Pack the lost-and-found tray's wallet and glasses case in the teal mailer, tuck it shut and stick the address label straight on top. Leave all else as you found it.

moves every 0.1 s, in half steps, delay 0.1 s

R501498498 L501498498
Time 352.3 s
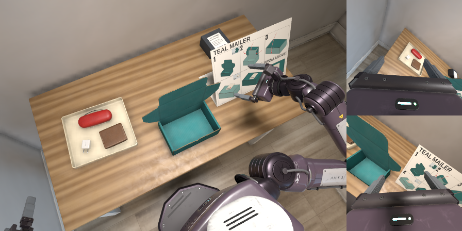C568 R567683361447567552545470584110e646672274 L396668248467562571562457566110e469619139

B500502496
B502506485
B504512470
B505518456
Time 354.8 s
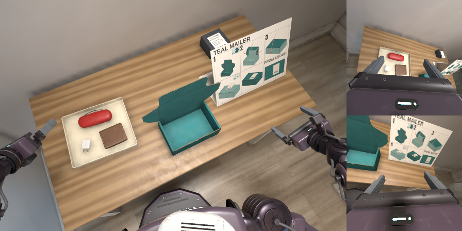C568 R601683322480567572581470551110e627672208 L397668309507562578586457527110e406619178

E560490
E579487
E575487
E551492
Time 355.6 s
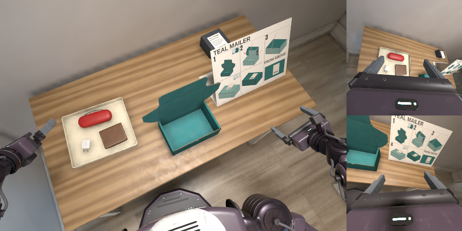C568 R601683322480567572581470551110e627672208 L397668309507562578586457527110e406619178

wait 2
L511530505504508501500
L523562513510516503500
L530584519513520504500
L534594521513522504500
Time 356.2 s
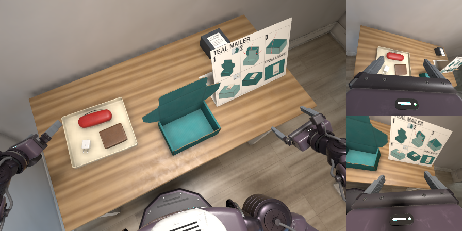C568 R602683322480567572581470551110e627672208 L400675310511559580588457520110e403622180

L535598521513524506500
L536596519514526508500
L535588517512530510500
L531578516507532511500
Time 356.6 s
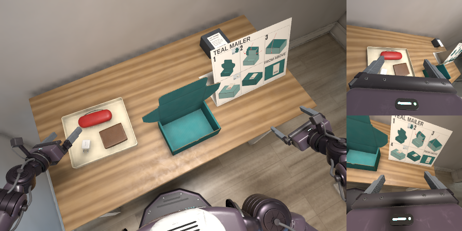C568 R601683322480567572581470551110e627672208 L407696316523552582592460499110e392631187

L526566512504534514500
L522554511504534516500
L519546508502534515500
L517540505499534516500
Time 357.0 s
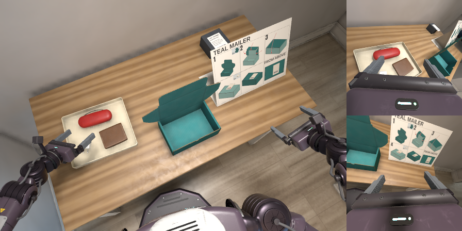C568 R601683322480567572581470551110e627672208 L413711319538552577592470474110e384643196

L513534504499534518500
L511532505497532518500
L509528505497532518500
L508526502497532518500
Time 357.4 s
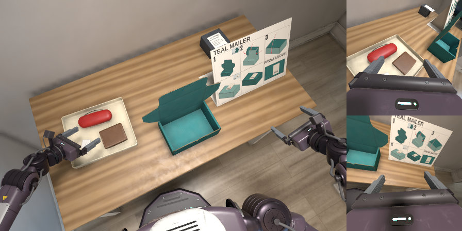C568 R601683322480567572581470551110e627672208 L416720321550558565585481451110e380656202

L506524502497532518500
L508522500496532520500
L510522501496532520500
L508522500494532519500
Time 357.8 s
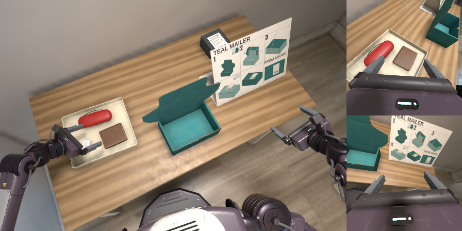C568 R601683322480567572581470551110e627672208 L417725322555566550573491432110e380678211

L508524500494534519500
L510528503496534520500e508510565
L513536506496532520500e507498561
L517540507497528518500e508496557
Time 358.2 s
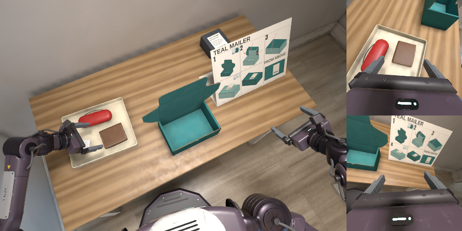C568 R601683322480567572581470551110e627672208 L419731323556575534554497416110e381684225

L524544509498518512500e506494542
L526542510e503496524
L515526505e502502513
L504506499500500500500e501500504
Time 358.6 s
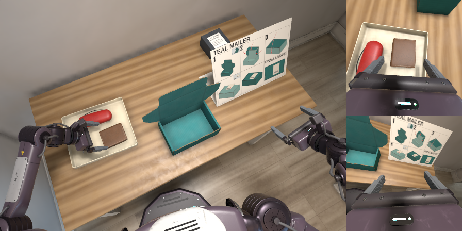C568 R601683322480567572581470551110e627672208 L424741325553581525542500409110e382683234

hold
hold
L501498498
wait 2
L501498496
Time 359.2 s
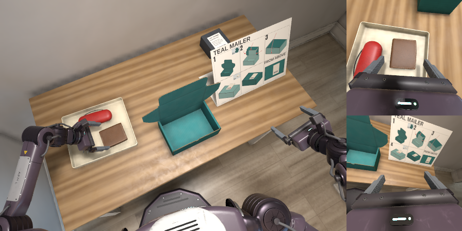C568 R601683322480567572581470551110e627672208 L425742325553581525542500409110e382683235

hold
hold
hold
L511518505
L524536511
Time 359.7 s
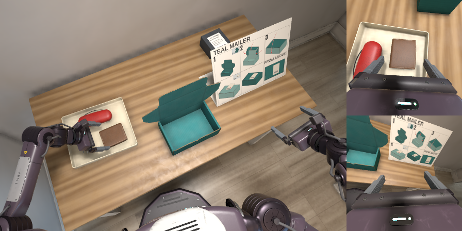C568 R601683322480567572581470551110e627672208 L425742325553581525542500409110e382683234

L528542512
L526538512
L522534511
L519526508
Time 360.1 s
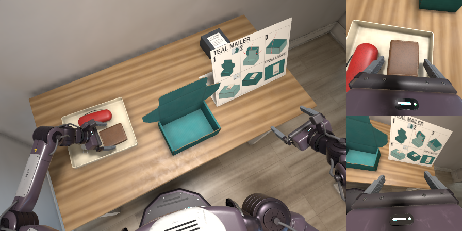C568 R601683322480567572581470551110e627672208 L430750328553581524542500409110e385687238

L512514502
L502504499
hold
hold
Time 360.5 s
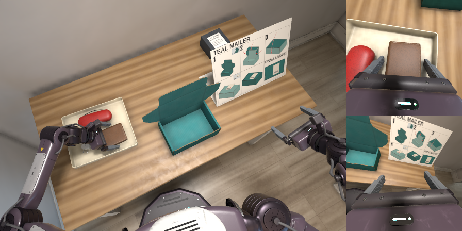C568 R601683322480567572581470551110e627672208 L433754329553581525542500409110e386689239

L501498498500500500495
hold
hold
hold
L501500498500500500495
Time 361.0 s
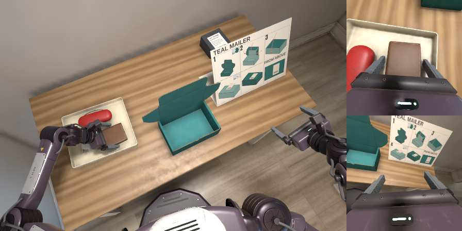C568 R601683322480567572581470551110e627672208 L433754329553581525542500409105e386689239

hold
L499498498500500500495
hold
L500498500500500500495
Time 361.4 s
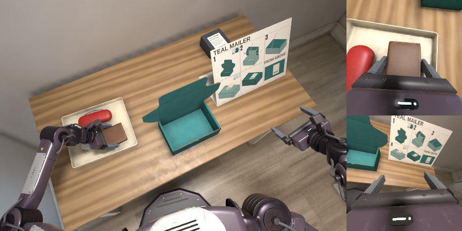C568 R601683322480567572581470551110e627672208 L433754329553581524542500409095e386689239

hold
L501500498500500500495
hold
hold
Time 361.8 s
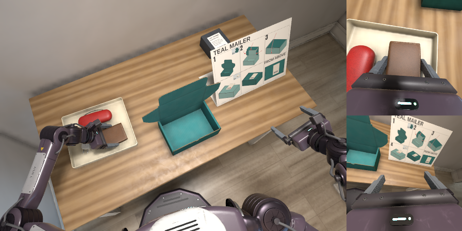C568 R601683322480567572581470551110e627672208 L433754329553581525542500409089e386689240

L499500498500500500495
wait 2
L501472498500500500505
L501442498
L501424498
L506422495e489464501
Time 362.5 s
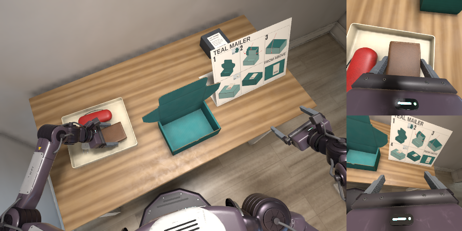C568 R601683322480567572581470551110e627672208 L433746329553581524542500409088e385686239

L524426489e490466499
L543434482
L567454472
L586472465
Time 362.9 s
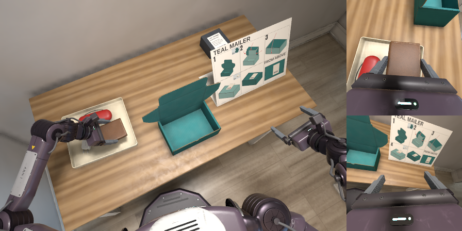C568 R601683322480567572581470551110e627672208 L437733327553581525542500409088e383681239

L593482461
L593486461
L594488464500498500500
L597488471
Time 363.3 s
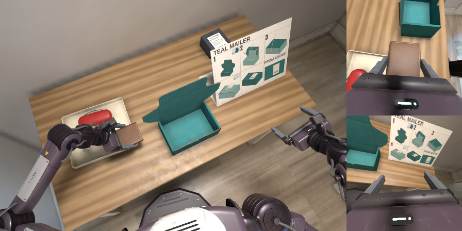C568 R601683322480567572581470551110e627672208 L457728320553581525542500409088e384683240

L600488480501500498500
L599490490
L599494503
L597496517e549494580
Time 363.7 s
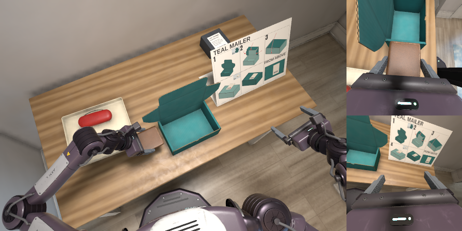C568 R601683322480567572581470551110e627672208 L479726316553581525543500410088e389687250

L593498532e555486581
L587500543
L584502548
L581502550
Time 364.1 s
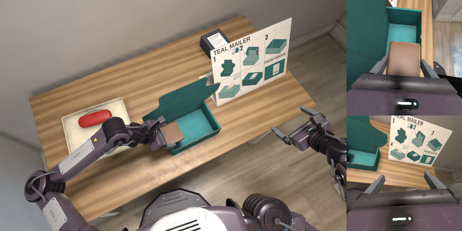C568 R602683322480567572581470551110e627672208 L500726322553581525543499410088e402686268

L567502541
L547500531
L524498516
hold
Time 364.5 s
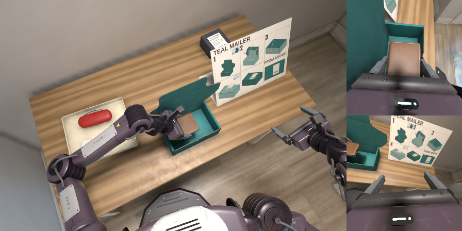C568 R602683322480567572581470551110e627672208 L515727332553581525543500410088e416686279

hold
hold
hold
hold
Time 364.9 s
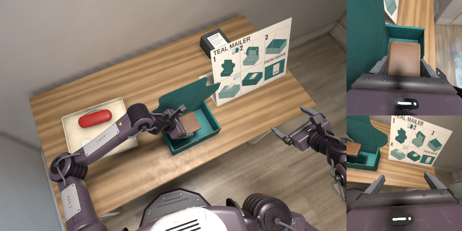C568 R601683322480567572581470551110e627672208 L516727333553581525543500410088e416686279

L504522501
L507546504
L508558507
L510558507502498501500
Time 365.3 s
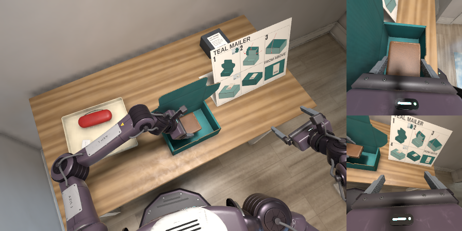C568 R602683322480567572581470551110e627672208 L517732333553581525543500410088e417688279

L511560505
L511558505
L508550507
L505540504
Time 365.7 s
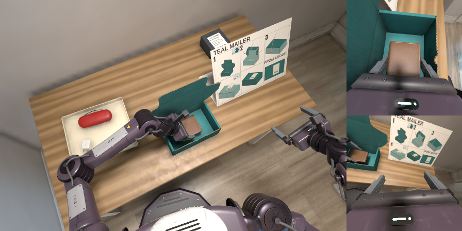C568 R602683322480567572581470551110e627672208 L520746335553581526543500410088e420693278

L504530501
L504524501
L502512501
hold
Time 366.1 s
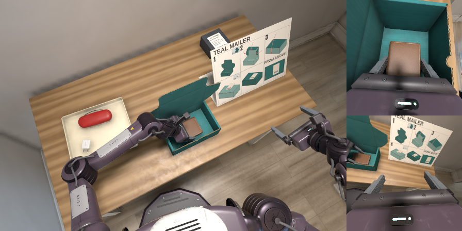C568 R602683322480567572581470551110e627672208 L521753336553581526543500410088e422696278

hold
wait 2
L497498497
hold
hold
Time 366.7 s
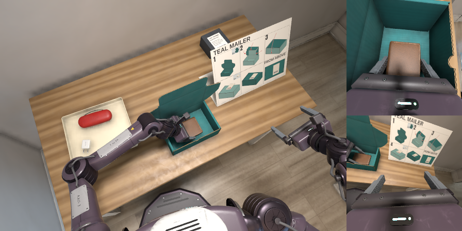C568 R602683322480567572581470551110e627672208 L521754337553581526543500410088e422696277

hold
L499498498500500500514
hold
hold
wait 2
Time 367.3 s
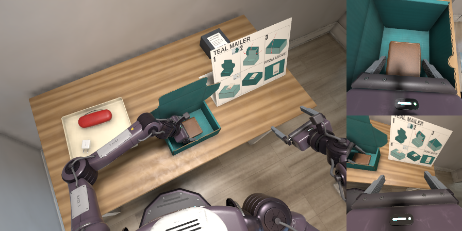C568 R602683322480567572581470551110e627672208 L521754336553581526543500410102e422696277

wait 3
L493468494
L490434491
L487416488
L484414485
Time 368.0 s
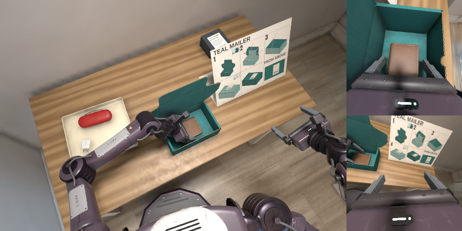C568 R602683322480567572581470551110e627672208 L520747336553581526544500410102e420694278

L475416480
L462424472
L437450458501502498500
L418474446
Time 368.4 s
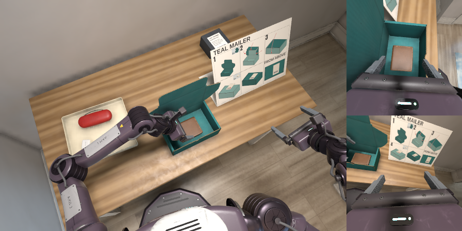C568 R602683322479567572581470551110e627672208 L515729332553581526544501410102e415687278

L407490441499504498500
L404496444499504498500
L401498454501504498500
L398500465501504498500
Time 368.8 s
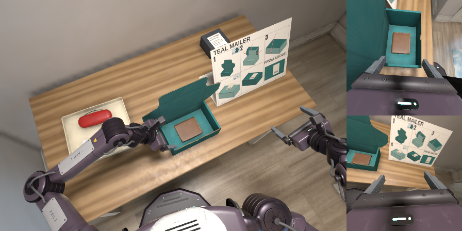C568 R601683322479567572581470551110e627672208 L495726320555580525542500409102e398686263

L394502483501504498500
L392504497501504496500
L392506511
L393508522501502498500
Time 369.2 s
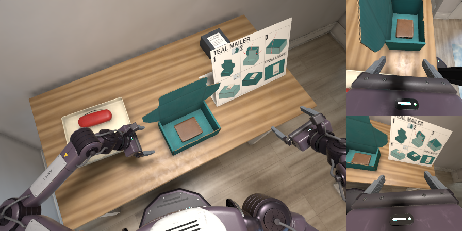C568 R602683322480567572581470551110e627672208 L473726316557579525539500408102e385682244

L398508532501504498500
L399510536501504498500
L401510539501504498500
L401508539501502498500
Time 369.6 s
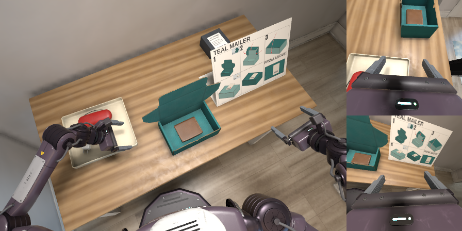C568 R601683322480567572581470551110e627672208 L450728322559578523537500407102e382679237

L401508537501502498500e502482520
L401510537501504498500e506472529
L401508539e509462540
L403510538501502498500e512454552
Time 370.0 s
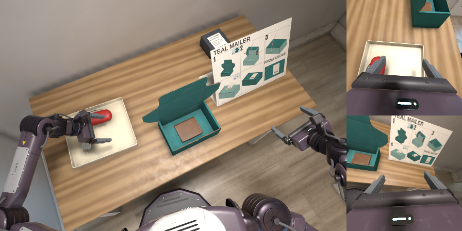C568 R601683322480567572581470551110e627672208 L425730332561576522534499406102e383673244

L403510538501502498500e523452563
L402512540502502499500e536454580
L418518538e552466591
L433524536500500500500e567482595
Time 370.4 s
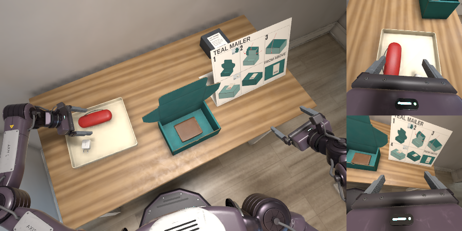C568 R601683322480567572581470551110e627672208 L406733340563574521532499405102e388665255

L469530528500502500500e553500566
L507534519e519512520
L524530505e499512496
L513514498e496508499
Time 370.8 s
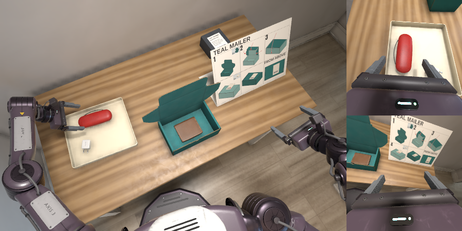C568 R601683323480567572581470551110e627672208 L399739347564574521531500405102e397663268

Le502504501
hold
hold
L501500498
